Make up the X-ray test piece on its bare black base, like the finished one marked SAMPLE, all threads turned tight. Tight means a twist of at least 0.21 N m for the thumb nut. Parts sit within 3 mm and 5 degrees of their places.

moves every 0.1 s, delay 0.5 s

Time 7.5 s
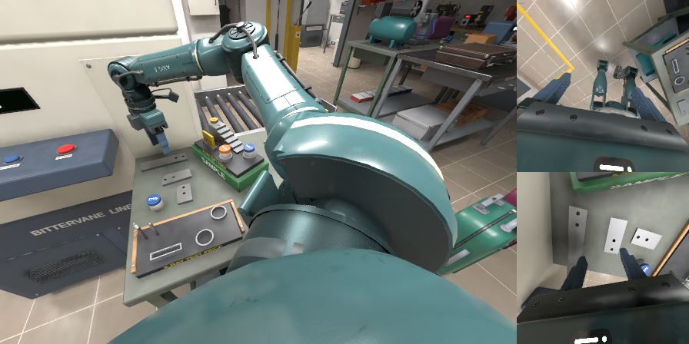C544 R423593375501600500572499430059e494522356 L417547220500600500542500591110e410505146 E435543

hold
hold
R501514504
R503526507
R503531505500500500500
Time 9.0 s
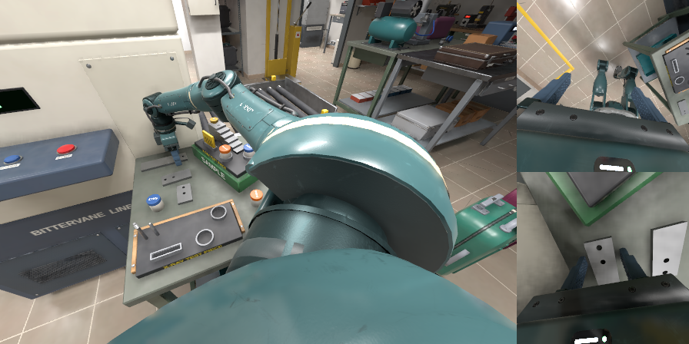C544 R422619392500600500541500409059e482542353 L417547220500600500542500591110e410505146 E435543

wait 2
R501485497501497500500
R501470492500491500500
R502463479500477501500
R504468467500464501500
R506477461500458500500
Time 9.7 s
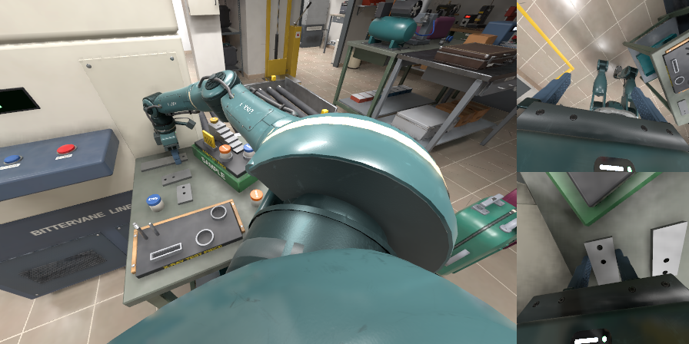C544 R422619392500600500541500409044e482542353 L417547220500600500542500591110e410505146 E435543

R506486460499456500500e519486505
R505491460499456500500
R505492460499456500500
R505491460499456500500
R505491459499456500500
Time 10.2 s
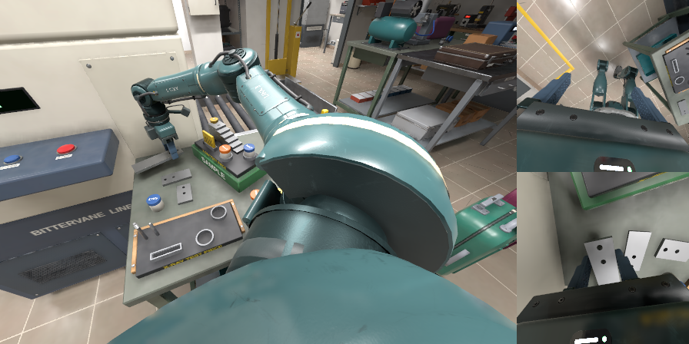C544 R423605381499600501573501431044e491532357 L417547220500600500542500591110e410505146 E435543

R506491459498457500500
R506492460498456499500e503496500
R506492460498456499500e500494499
R506492459499456499500e496494498
R506491459499457500500e496495498
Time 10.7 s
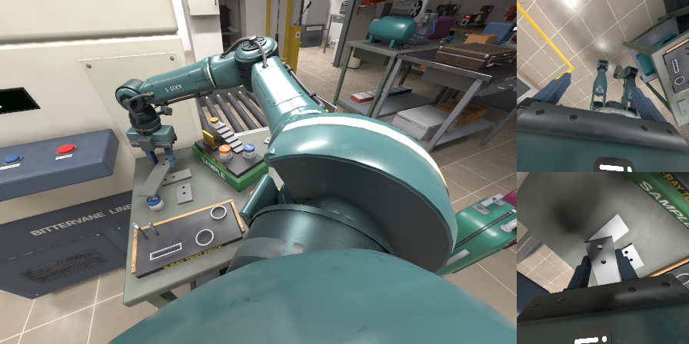C544 R426600360498600499600502505044e499528359 L417547220500600500542500591110e410505146 E435543

R505491460499457499500e492495497
R506491460499456499500e490494496
R506492460499456499500
R506493460499456499500
R506496462499458498500
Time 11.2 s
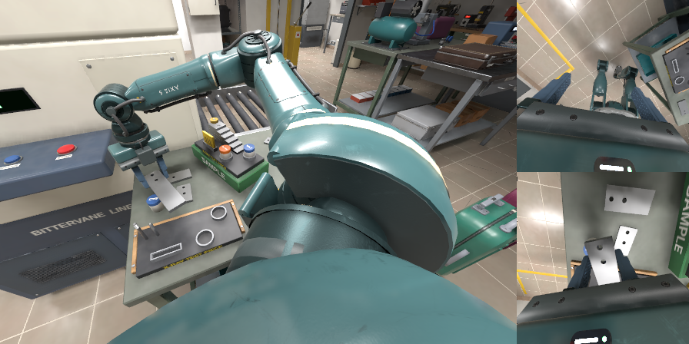C544 R430596339500600497565502576044e501526359 L417547220500600500542500591110e410505146 E435543

R505504469499466498500
R503510478499476499500
R501508489500488500500
Re496499498
R501500500500500499500
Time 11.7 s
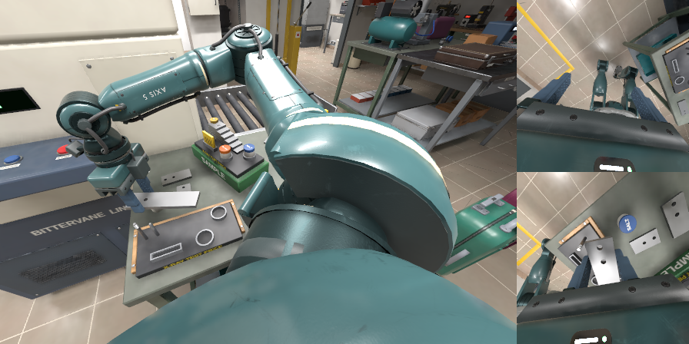C544 R433591318504600497490503599044e495523357 L417547220500600500542500591110e410505146 E435543

hold
hold
R500503501
R500507501500499500500
R500509501
